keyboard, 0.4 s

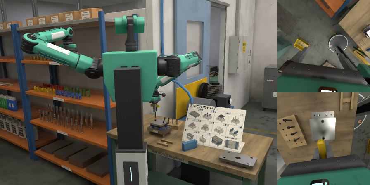R 116 573 1891, 0 100 -1, -54 0 -84, 15. L -525 131 1786, 0 100 0, 100 0 -10, 110. Base. Camera 773, -1 22 98, 100 4 0

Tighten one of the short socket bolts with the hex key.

R> f6 w1 e23 x15
